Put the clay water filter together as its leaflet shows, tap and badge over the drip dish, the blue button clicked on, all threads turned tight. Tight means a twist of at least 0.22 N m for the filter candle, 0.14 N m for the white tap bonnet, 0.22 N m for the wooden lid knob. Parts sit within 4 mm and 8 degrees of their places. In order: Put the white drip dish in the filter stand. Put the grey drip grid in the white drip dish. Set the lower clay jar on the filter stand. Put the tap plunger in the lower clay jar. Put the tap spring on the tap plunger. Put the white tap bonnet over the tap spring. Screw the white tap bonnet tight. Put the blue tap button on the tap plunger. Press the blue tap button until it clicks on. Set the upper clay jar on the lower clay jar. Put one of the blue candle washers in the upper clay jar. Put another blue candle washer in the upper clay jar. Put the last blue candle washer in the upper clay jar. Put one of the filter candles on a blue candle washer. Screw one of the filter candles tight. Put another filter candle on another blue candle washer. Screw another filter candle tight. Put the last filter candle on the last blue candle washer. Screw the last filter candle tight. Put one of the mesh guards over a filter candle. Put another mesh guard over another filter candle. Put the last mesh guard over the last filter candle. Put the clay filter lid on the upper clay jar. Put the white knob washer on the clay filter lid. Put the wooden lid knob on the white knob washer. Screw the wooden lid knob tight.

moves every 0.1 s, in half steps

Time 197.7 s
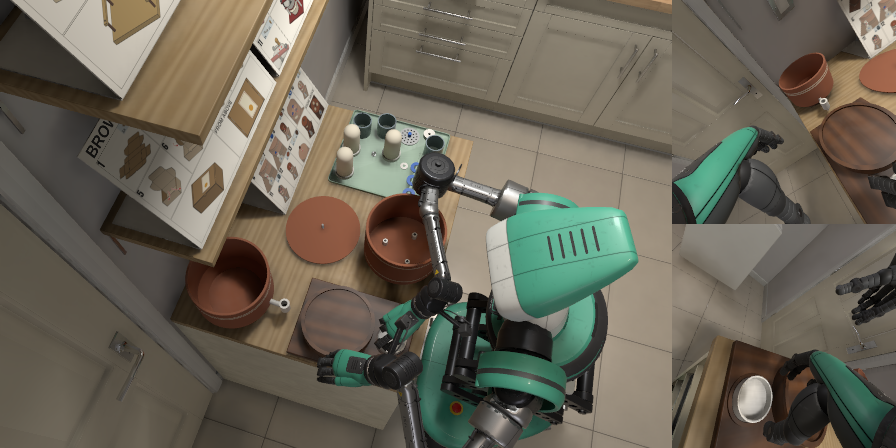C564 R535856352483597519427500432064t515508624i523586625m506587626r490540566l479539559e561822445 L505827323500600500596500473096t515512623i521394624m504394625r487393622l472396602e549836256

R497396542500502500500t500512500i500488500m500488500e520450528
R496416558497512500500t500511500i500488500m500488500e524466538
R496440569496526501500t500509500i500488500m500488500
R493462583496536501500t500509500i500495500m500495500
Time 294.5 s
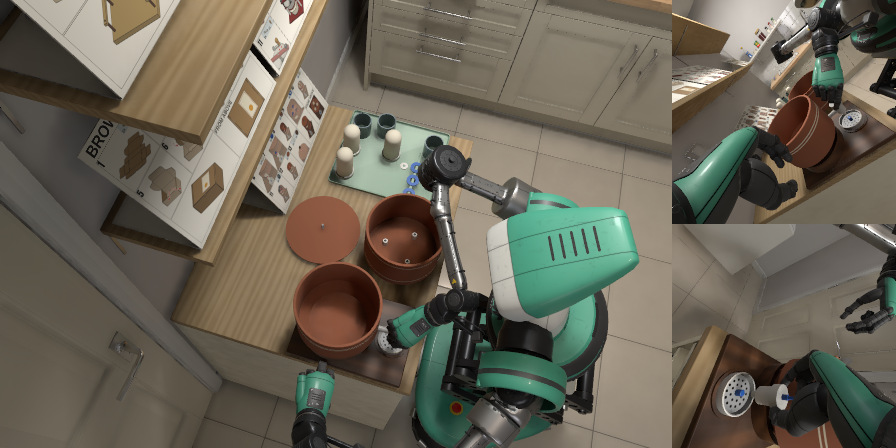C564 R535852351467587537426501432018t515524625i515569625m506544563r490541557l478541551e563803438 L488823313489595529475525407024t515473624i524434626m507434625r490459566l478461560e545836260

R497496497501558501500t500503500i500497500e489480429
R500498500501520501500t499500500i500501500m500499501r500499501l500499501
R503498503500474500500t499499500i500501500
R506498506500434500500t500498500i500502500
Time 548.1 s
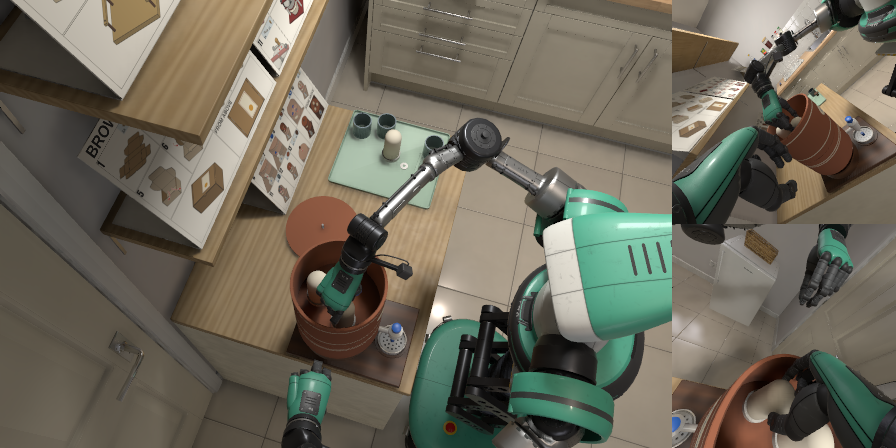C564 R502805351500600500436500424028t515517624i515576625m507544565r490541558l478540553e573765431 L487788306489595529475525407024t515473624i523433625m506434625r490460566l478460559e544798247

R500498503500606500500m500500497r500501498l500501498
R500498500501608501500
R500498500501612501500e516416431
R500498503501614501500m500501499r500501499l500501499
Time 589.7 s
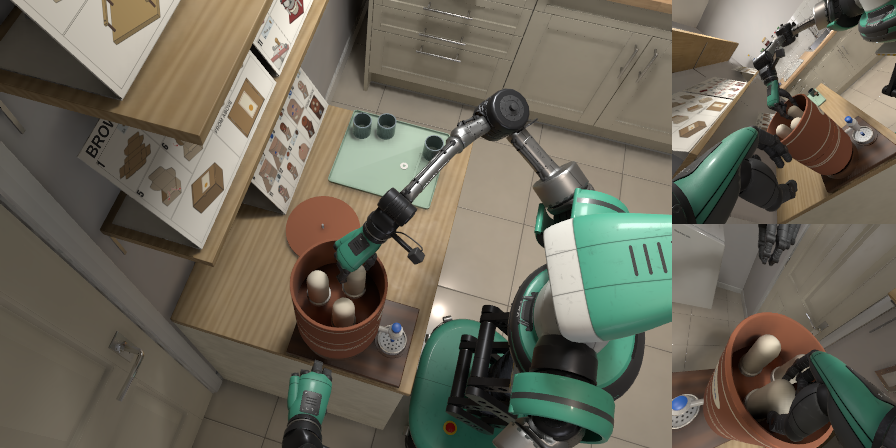C564 R509805372500600500410500456028t516517624i515576625m506545563r490541557l478541552e588759446 L487788305489595529475525407024t515473624i523433625m506434625r490460566l478460559e544798247

R499498504500606500500
R499498504500608500500r500502499e489432432
R500498503501608501500
R500498503501602501500
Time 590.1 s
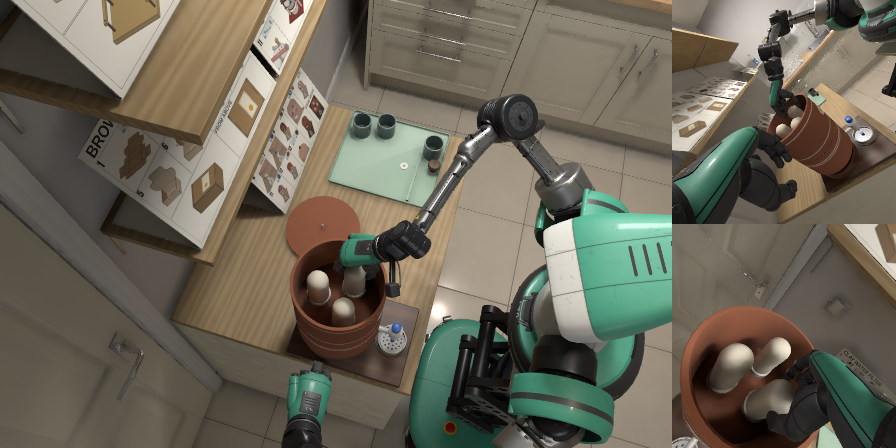C564 R509806372500600500404500529028t517517624i515576625m506545563r490543556l478542551e587746434 L487788305489595529475525407024t515473624i523433625m506434625r490460566l478460559e544798247

R500498503501590501500t498512498i501488498e472472421
R500496503501558501500t499504500i500496500
R500498503500520500500t501500500i500501500r500499500
R500498503499472499500t501500500i500502500
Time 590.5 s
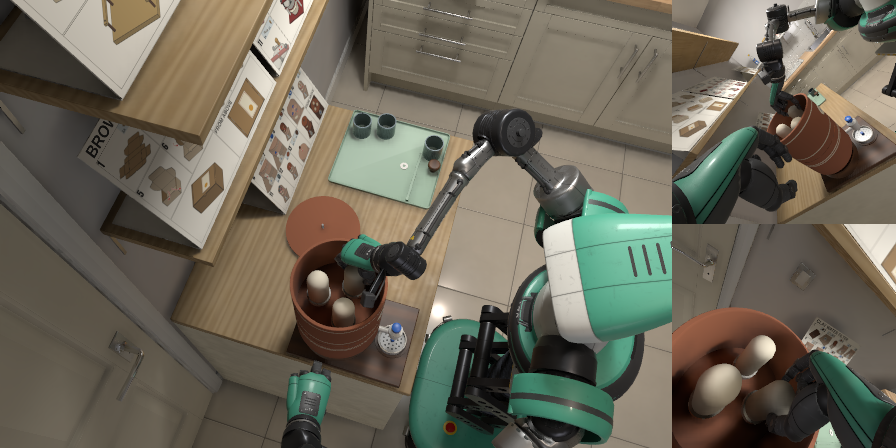C564 R508805372500600501418500557031t517514624i515576625m506545563r490542556l478542551e583742423 L487788305489595529475525407024t515473624i523433625m506434625r490460566l478460559e544798247

R501500504499434499500t501500500i500503500e523516559
R501500501499406499500t499499500i500503500
R503502500499394499500t499498500i500504500e528544585
R501500499499390501500
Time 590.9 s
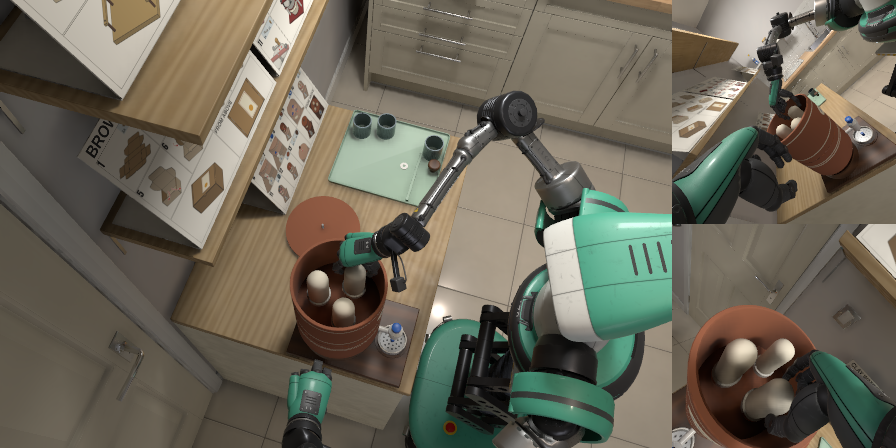C564 R509805373501600501400501497035t517513624i515580625m506545563r490542556l478542551e588748437 L487788306489595529475525407024t515473624i523433625m506434625r490460566l478460559e544798247

R500500497499390501500t499498500m500499503r500499502l500499501
R500500497497390500500m500499507r500497503l500499504
R500500497499392499500t498499500m500498507r500499506l500499503e480592531
R500500500497392500500m500500505
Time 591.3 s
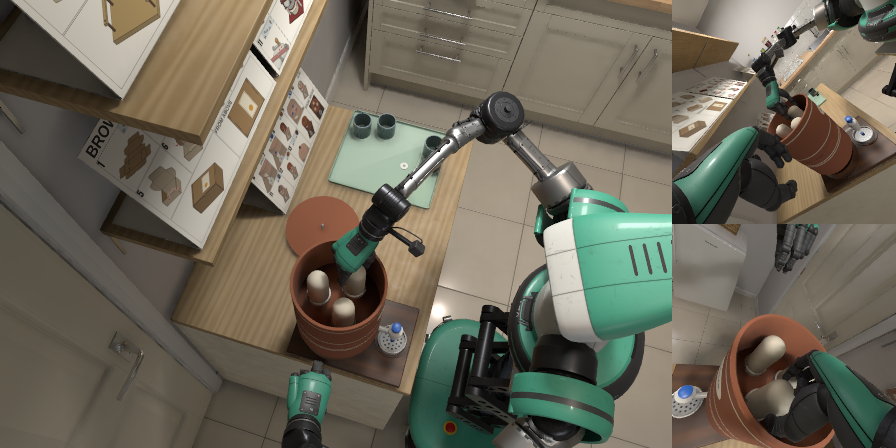C564 R508805372500600502429502430034t517513625i515581625m506543570r490540561l478540554e587762446 L487788305489595529475525407024t515473624i523433625m506434625r490460566l478460559e544798247

R501502501497390500500m500500502l500500502
R501500501497388500500t498497500e446550460
R501500499497386500500r500500501
R500498497499388499500t500499500m500500501r500500502l501500501
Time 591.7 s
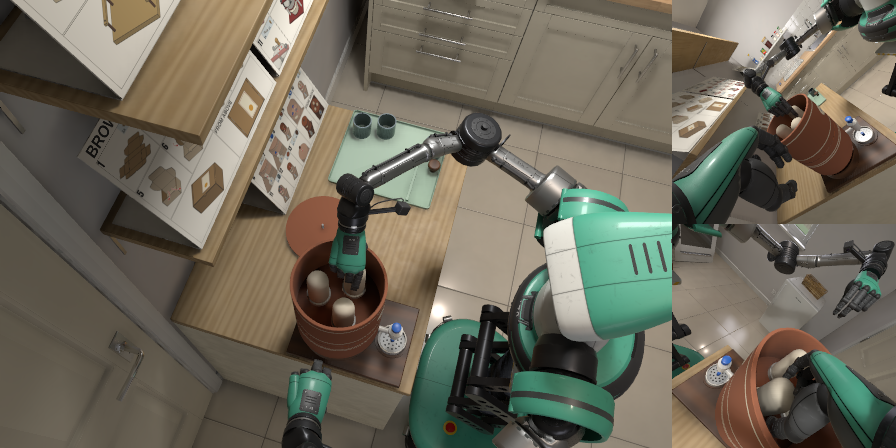C564 R509805373499600501499501400037t515511625i515582625m506544571r490540563l478540556e577774440 L487788306489595529475525407024t515473624i523433625m506434625r490460566l478460559e544798247

R500500497499388499500t500502500i500498500m500500504r500500503l501499504e436502400
R500498497499396499500t500505500i500495500
R501496499500408500500i500495500m500500502
R503498500501440499500t500504500i499500500
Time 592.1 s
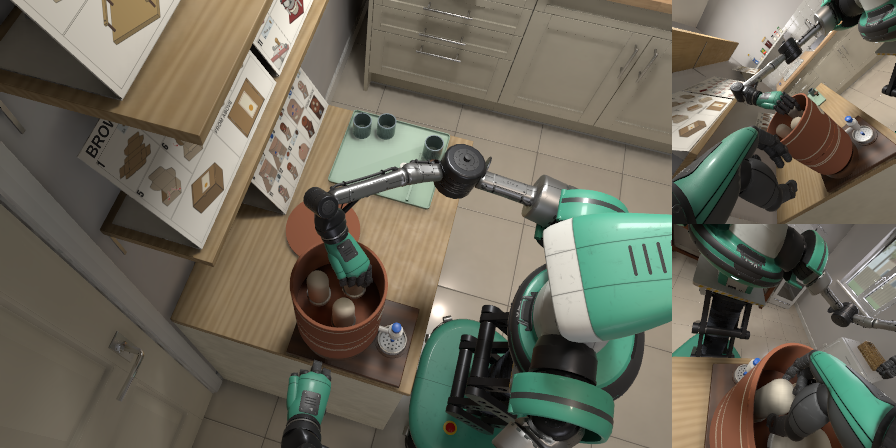C564 R509805372500600500563500422031t515515625i515578625m506544574r490540566l479539560e566774420 L487788305489595529475525407024t515473624i523433625m506434625r490460566l478460559e544798247

R501498501501478499500t500504500i500501500
R501500501501522501500t500502500i500497500e509494528
R501500501501558501500t500507499i501490499m500500498r500500499l500500498
R501500501500586500500t501513498i502485498m500500497r500500497
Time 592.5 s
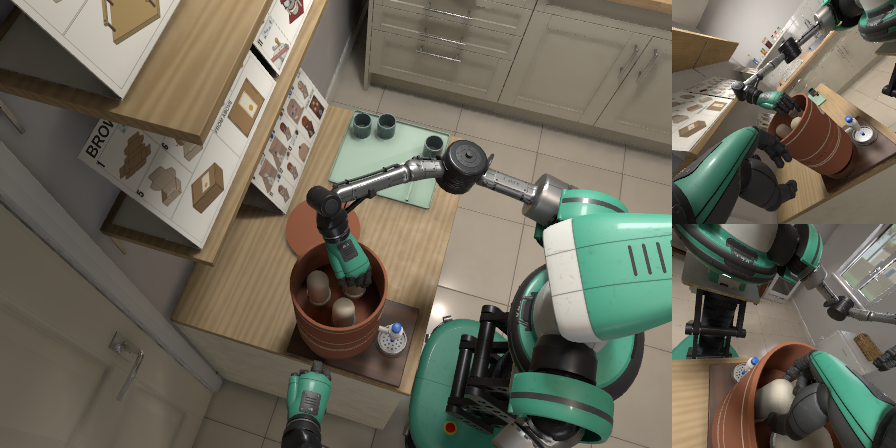C564 R509805372500600501546501411029t514517624i515577625m506544573r490540565l479539559e567774422 L487788306489595529475525407024t515473624i523433625m506434625r490460566l478460559e544798247

R500500503500604500500t502515497i502484497m500500497l501500497e557496607
R500500503499612501500t502516497i501483497m500500497r500500497
R501500501499612501500m500500497r500500497l501501498
R500500500499612501500m500500497l500500498e565462565
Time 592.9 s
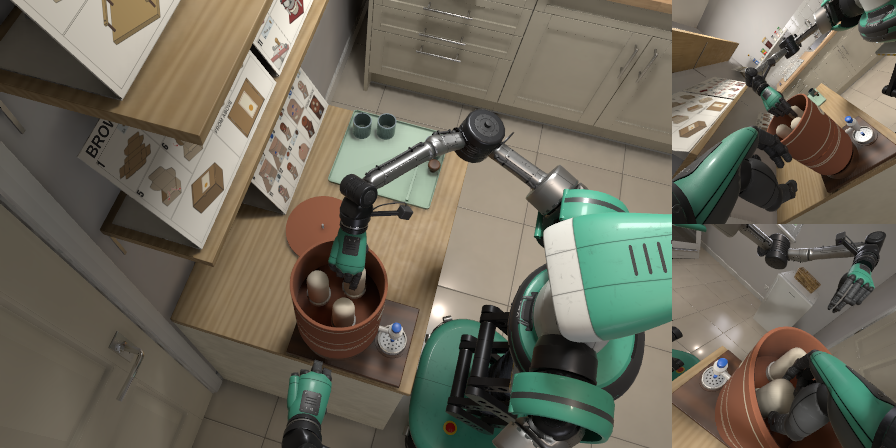C564 R509805372500600501472501404027t515518624i514577625m506544569r490540561l479540556e578772441 L487788305489595529475525407024t515473624i523433625m506434625r490460566l478460559e544798247

R499500501500612503500i502483497m500500497r500500497l500500498
R499500501500610503500
R499500501500608503500m500500497r500501497l500501498e537428500
R499498501499606501500
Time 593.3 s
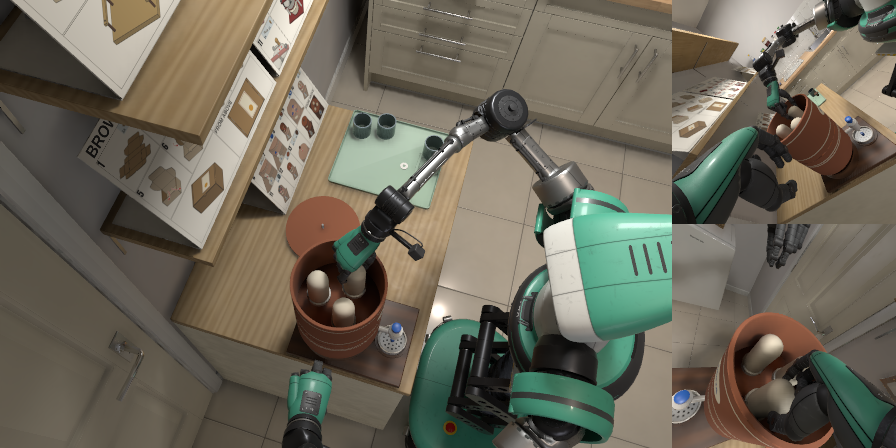C564 R509806372500600501413501450027t516518624i515577625m506544566r490541558l479540554e588760446 L487788305489595529475525407024t515473624i523433625m506434625r490460566l478460559e544798247

R499498501499606501500m500500497r500501498l500501498e508424458
R499498501499606501500
R499498501501608501500e483438424
R499498501501606501500m500501499r499501499l500501498
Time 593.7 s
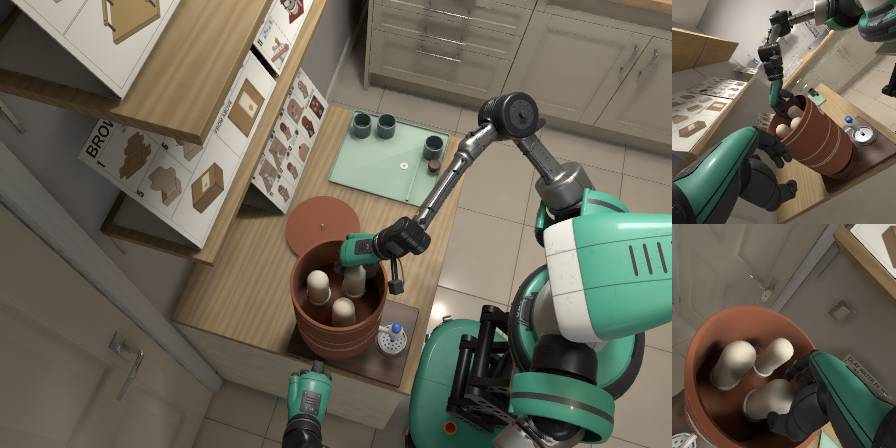C564 R509806372500600500402500522028t516517624i515576625m506544564r490541557l478541552e588746435 L487788305489595529475525407024t515473624i523433625m506434625r490460566l478460559e544798247

R499498501501598501500i501485497l500501499e473464414
R500496503499570501500t500508499i501493499
R501496501500536500500t500501500i500501500m500499501r501499501l500499501
R500498503500490500500t501500500i500502500
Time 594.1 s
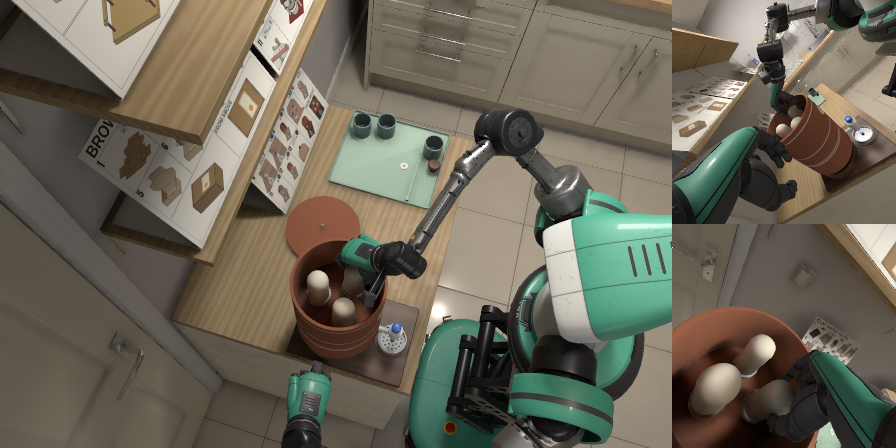C564 R509806372500600500419500559030t515515624i516576625m506544563r490542557l478542551e583741423 L487788305489595529475525407024t515473624i523433625m506434625r490460566l478460559e544798247

R499498501500448500500t501499500i500502500
R501500501499416499500t500499500i500503500e525524574
R501500501499398499500t499498500i500504500
R501502501499390499500t499498500
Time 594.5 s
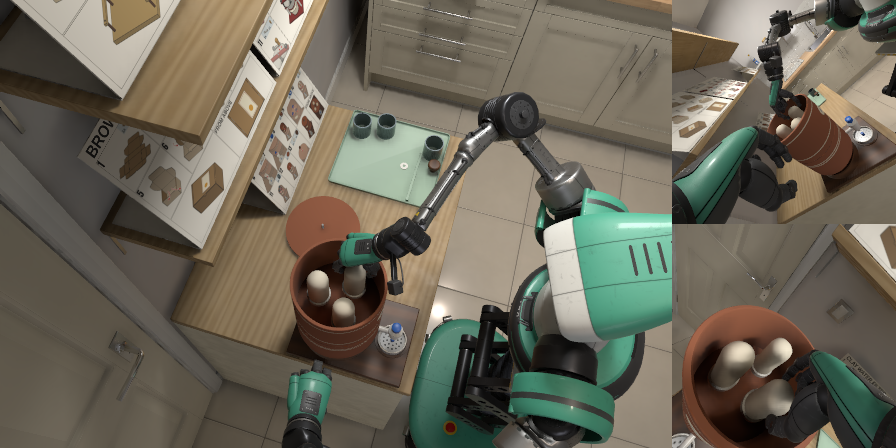C564 R508805373500600501400500504034t516513624i515580625m506544564r491541557l478541552e587746435 L487788306489595529475525407024t515473624i523433625m506434625r490460566l478460559e544798247

R501502499499390499500i500502500m500500503r500499502l501500502e516562569
R500502497499392499500m500500506r500498503l500500502
R499500496497392500500t499500500m500500506r499499506l501499505e486588540
R501500499497392500500m500500505r499501504
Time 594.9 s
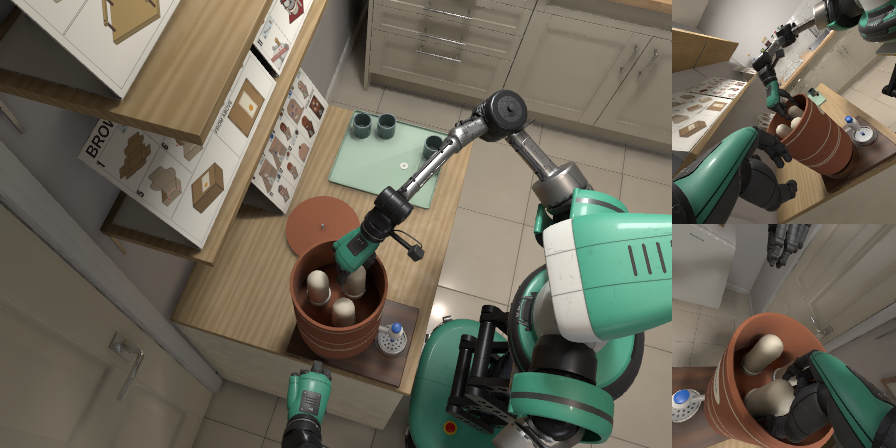C564 R508806372500600502424501435034t516513625i515581625m506543570r490539562l479540556e588760446 L487788305489595529475525407024t515473624i523433625m506434625r490460566l478460559e544798247

R501500501497390500500r500501503l501499503
R501500501497388500500t499498500
R500500500496386499500t499497500
R501500499497388497500t500499500m500500501r500500501l500500501e435532426
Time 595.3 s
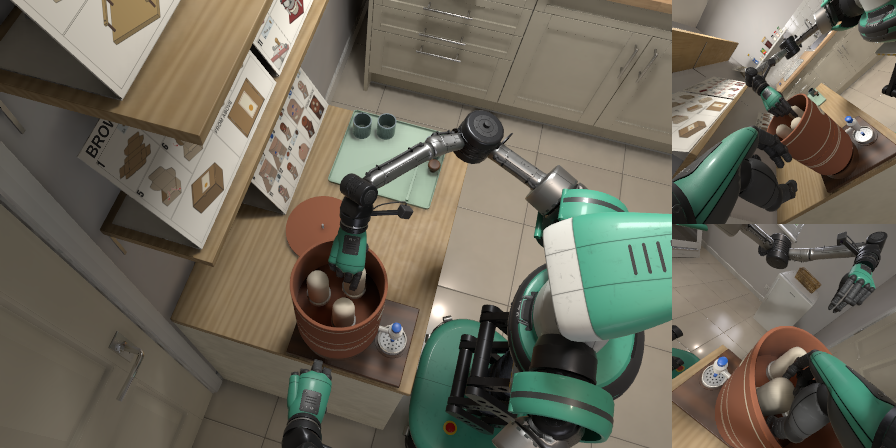C564 R508806373500600501491501400036t515511625i515581625m506543572r491540564l479539558e578773441 L487788306489595529475525407024t515473624i523433625m506434625r490460566l478460559e544798247

R500500497499388499500m500500502r499500502
R501498496499392499500t500505500i500495500m500500502l500500502e442496394
R503498497499402499500
R501496499500424500500t500505500i500495500r500500501
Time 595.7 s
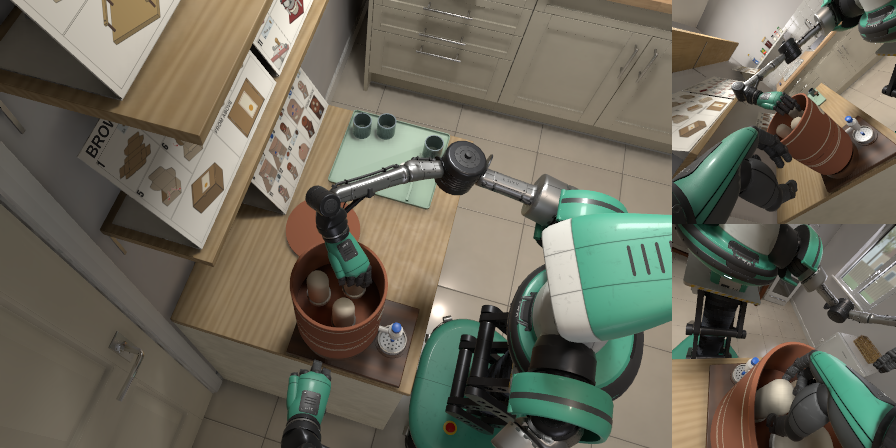C564 R509806372500600499559500419031t515515625i515578625m506543574r490540566l479539559e567774422 L487788305489595529475525407024t515473624i523433625m506434625r490460566l478460559e543798247

R501500501501460499500t500504500i500501500
Rt500502500i500498500
Rt500508499i501492499m500500499r500500498l500500499
R503500500501500501500t500513498i501485498m500500497r500500497l500500497
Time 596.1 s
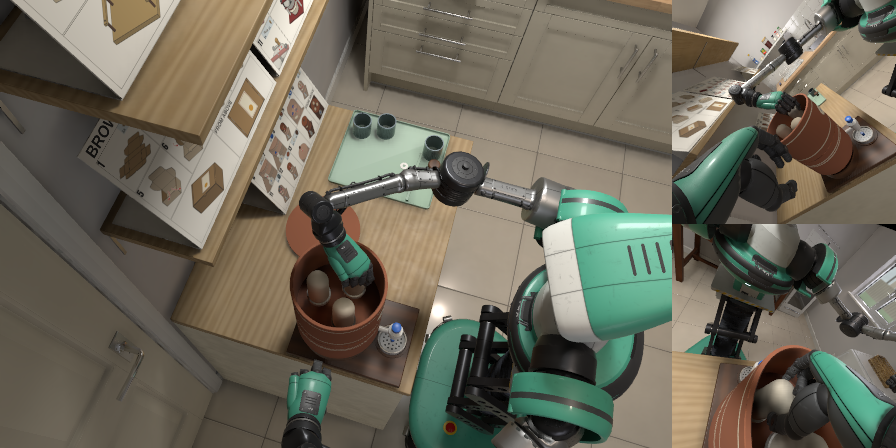C564 R509806372500600500567500426028t515517625i515578625m506543573r490540565l479540559e565774415 L487788306489595529475525407024t515473624i523433625m506434625r490460566l478460559e543798247

Rt501514497i502483497
R500498500t501516497i502483497m500500497r500500497l501500497
Rm500500497r500500497
Rm500500497l501501498
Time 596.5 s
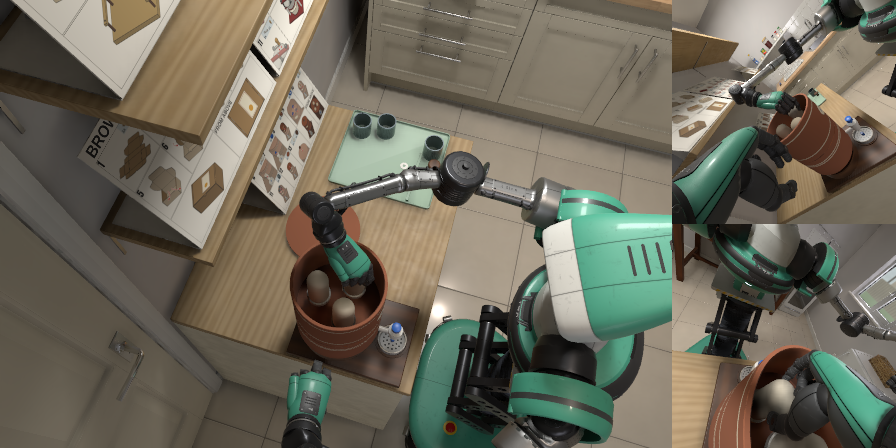C564 R509806372500600500568500426028t516517624i515576625m506543569r490540561l479540556e565774415 L487788305489595529475525407024t515473624i523433625m506434625r490460566l478460559e543798247

R500500500500514500500t501523495i503476495m500500497r500500497l500500498
R500502500500546500500t501530492i503470492m500500497l500500498e518500558
R500504503500578500500m500500497r500501497l500500498
R500506503500598503500t502531491i503470491m500500497l500501498e551498610
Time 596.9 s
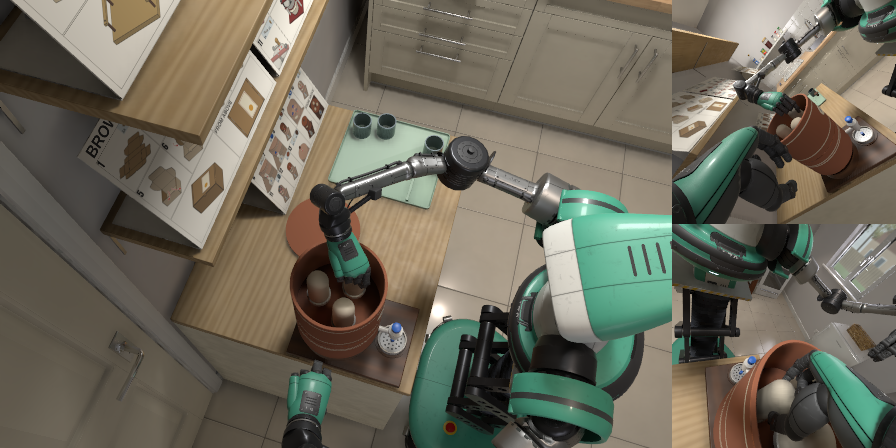C564 R509806372500600501544501410027t515517624i514576625m506543566r490540559l479540553e568774425 L487788305489595529475525407024t515473624i523433625m506434625r490460566l478460559e543798247

R499508501500606503500t502531492m500501498r500501498l500501498
R499508501499610501500e564482592
R497510503499606501500e562470571
R497512503499598501500t503529492i504471492m500501499r500501499l500501499e557460551
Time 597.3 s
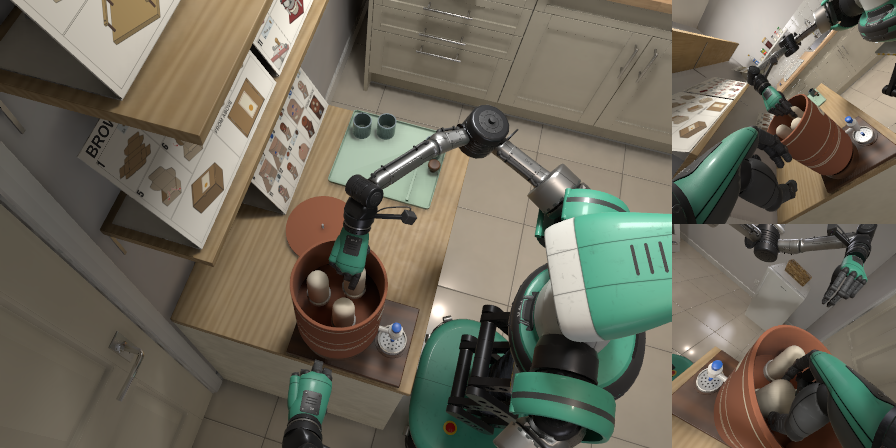C564 R509806372500600500464500407027t514518624i515576625m506544564r490541557l478541551e580770443 L487788305489595529475525407024t515473624i523433625m506434625r490460566l478460559e544797247

R497512503500584500500
R497512503500566500500
R497512503500552500500i502471492r499502499
R500512503500548500500
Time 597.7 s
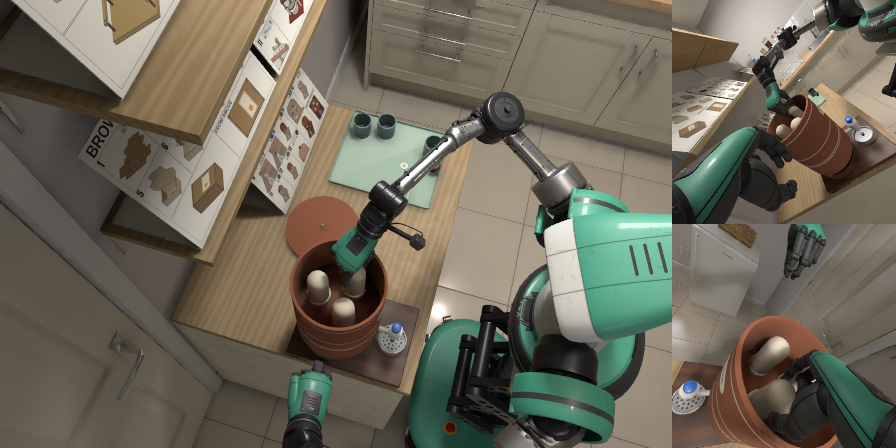C564 R509806372499600500427499432028t514518624i517576625m506545563r490543556l478542551e587763447 L487788305489595529475525407024t515473624i523433625m506434625r490460566l478460559e544798247

R499512504501548499500t505530492i502470491e513464493
R497512503501548499500e510460487
R497512503501548499500
R500512503501548499500
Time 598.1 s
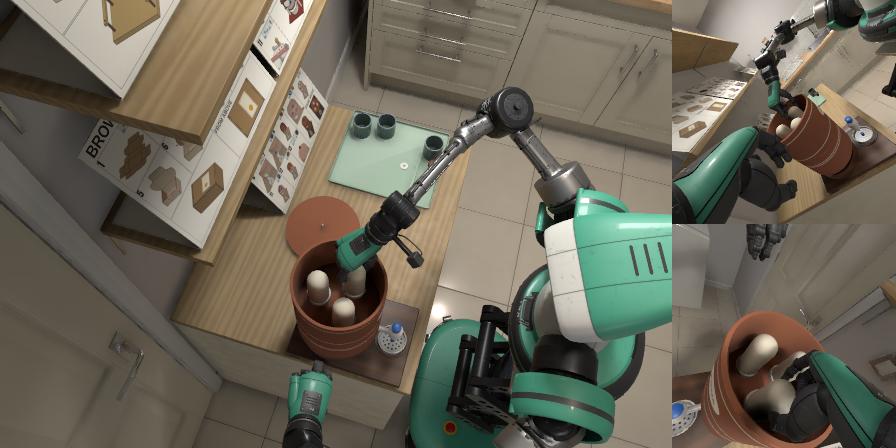C564 R509806372499600499409499459028t515518624i517576625m506545563r490543556l478542551e589756445 L487787305489595529475525407024t515473624i523433625m506434625r490460566l478460559e544798247

R500512503501548499500
R500510503503548500500
R499510504503548500500
R499510504501548499500e491470466
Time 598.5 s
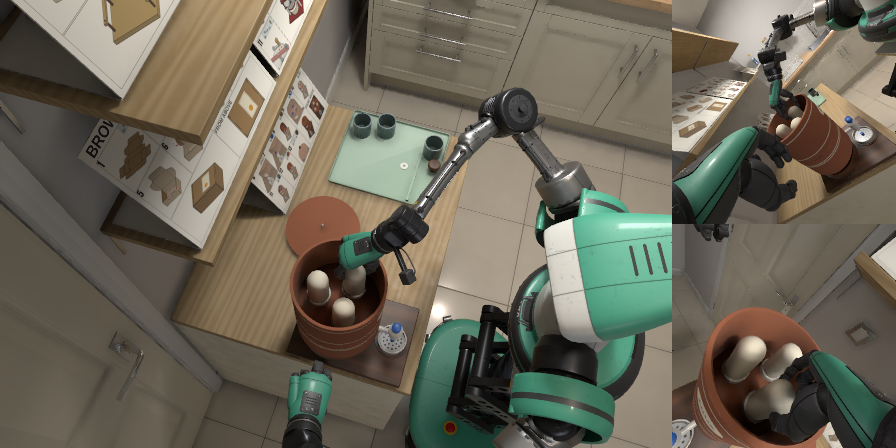C564 R509806372499600500400499491027t513518624i518575625m506545563r490543556l478542551e589750441 L487788305489595529475525407024t515473624i523433625m506434625r490460566l478460559e544798247

R499510504501548499500t507531492i501470491e491470463
R499510504501550499500
R499510504501544499500t511530492
R499500501500496500500
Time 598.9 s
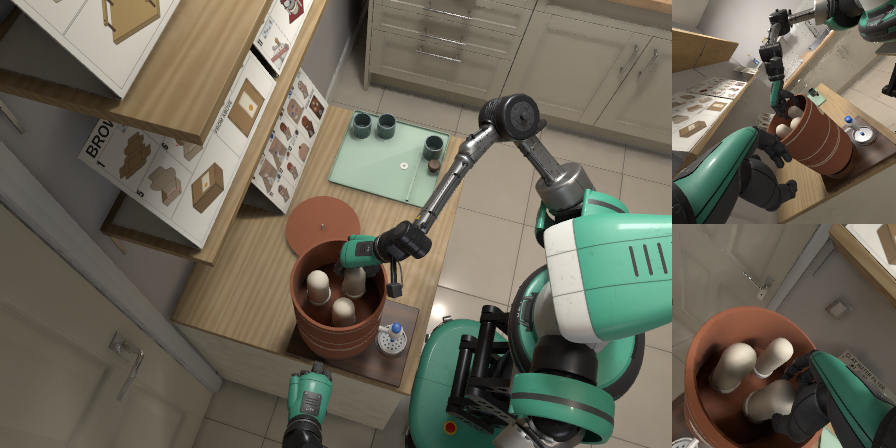C564 R509806371499600499402499518027t509518624i518575625m506545563r490543556l478542551e587745434 L487788305489595529475525407024t515473624i523433625m506434625r490460566l478460559e544798247

Rt515530492
hold
hold
hold
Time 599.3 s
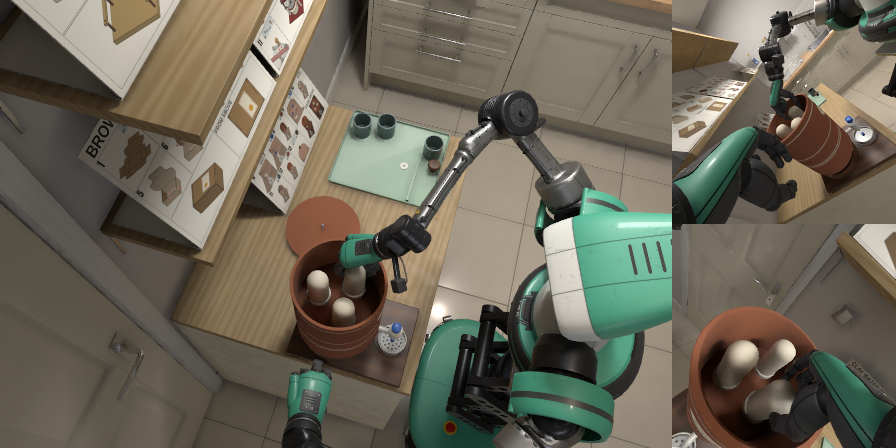C564 R509806372499600499400499508028t513517624i517575625m506545563r490543556l478542551e588747436 L487788306489595529475525407024t515473624i523433625m506434625r490460566l478460559e544798247

Rt509526494i501475494
Rt504511498i500489498
Rt500499500i500501500
hold
Rt501499500i500502500
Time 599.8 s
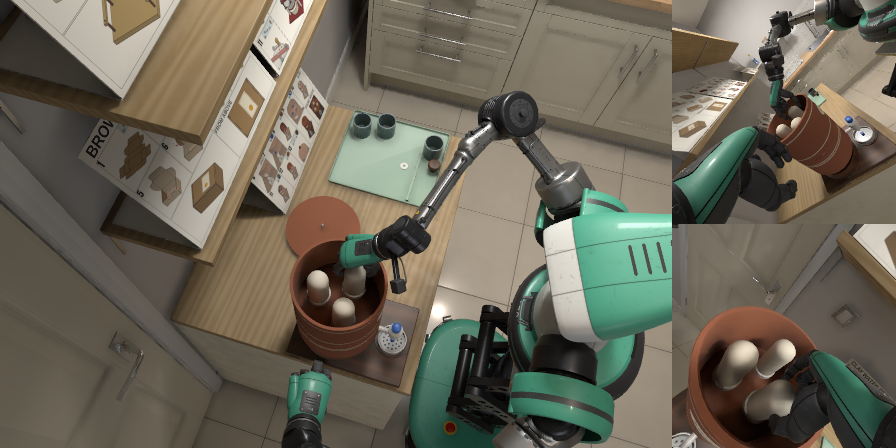C564 R508806372499600500400499509031t512515624i517577625m506545563r490543556l478542551e588747436 L487788306489595529475525407024t515473624i523433625m506434625r490460566l478460559e544798247

Rt501499500i500502500
Rt501496500i500504500m500500501
Rt502494500i499505500m500499505r500499502l500499501
Rt502497500i499503500m500498507r500498506l501498505 L500500500
Rm500498508r500498504l500498504
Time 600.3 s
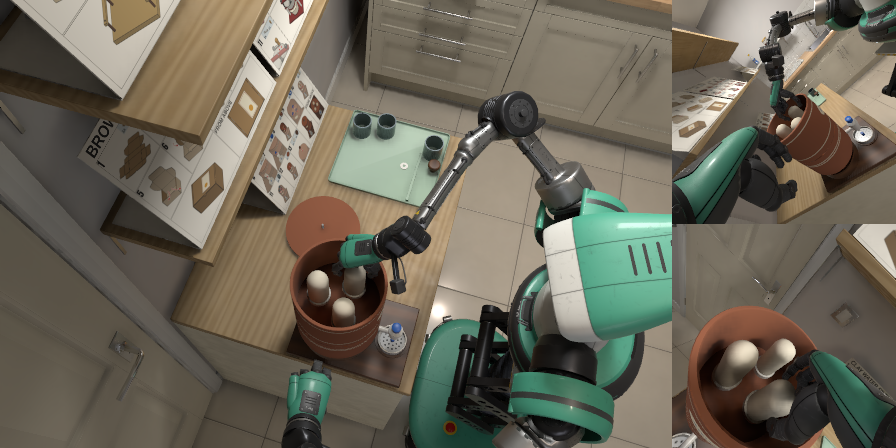C564 R508806372499600500400499509038t514510624i516582625m506544567r490542558l478541552e588746436 L487788306489595529475525407024t515473624i523433625m506434625r490460566l478460559e544798247

Rt501501500m500500506r500499506l501498506
Ri499500500r500499505
Rm500501502r500499505l501500504
Rt500501500m500500501r500500502
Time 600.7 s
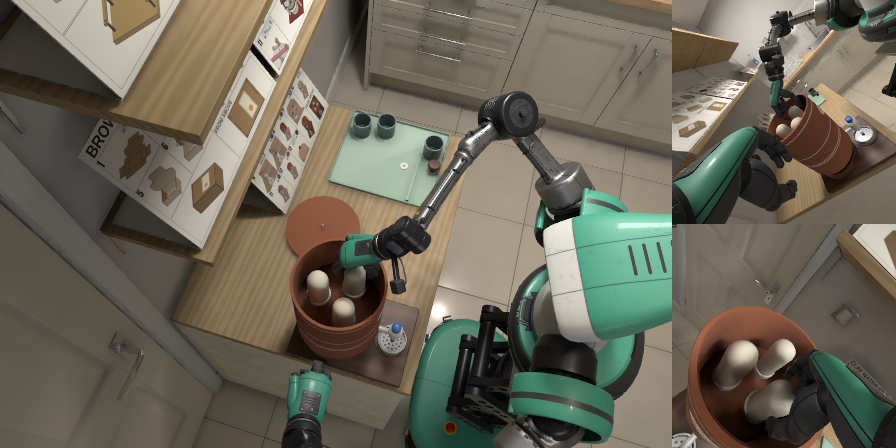C564 R508806372499600500400499509037t515511624i515582625m506544573r490540565l479539558e588746436 L487788306489595529475525407024t515473624i523433625m506434625r490460566l478460559e544798247

Rr500500501
Rt500502500i500498500
Rt500505500i500495500
Ri500495500
Rt500504500i500495500
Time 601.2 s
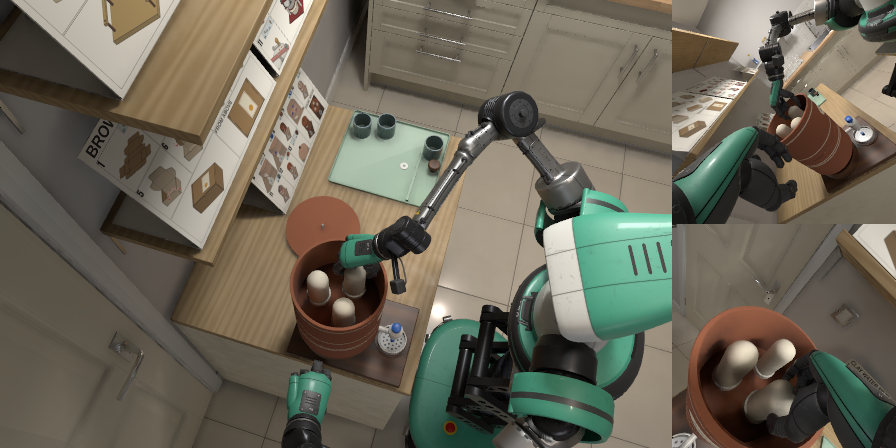C564 R508806372499600500400499509031t515515624i515577625m506544574r490540566l479539559e588746436 L487788306489595529475525407024t515473624i523433625m506434625r490460566l478460559e544798247

Rt500499500i500498500
Rt500509499i501491499m500500499r500500499l500500499
Rt501521497i502480496m500500497r500500497l500500497
Rt502531493i503471492
Rm500500497r500500497l501501497
Rt503531492i504470491m500500497r500500497l501501498
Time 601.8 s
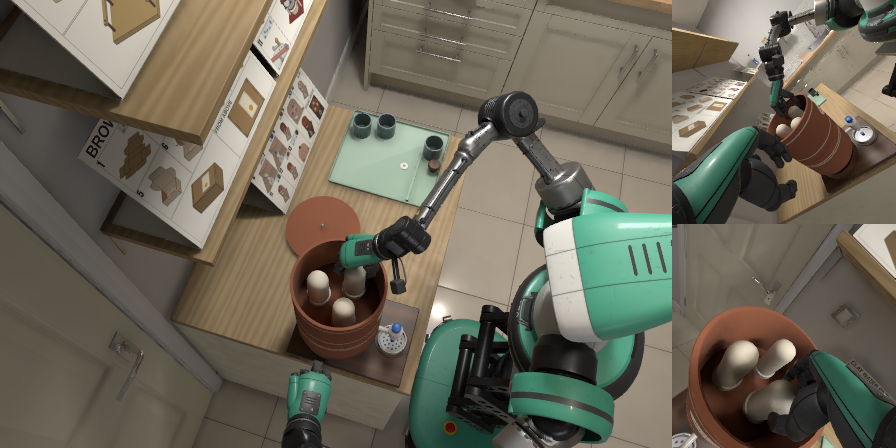C564 R508806372499600500400499509027t514517624i514575625m506544571r490540563l479540556e588746436 L487788305489595529475525407024t515473624i523433625m506434625r490460566l478460559e544798247

R499500499t503529493i504472492m500500497l501501498
R500500497t503527494i504474494m500500497r500500497l500500498
R499500496t503524495i504477495m500500497l500500498
R499500496t503522496i504479496m500500497r500501497l500500498
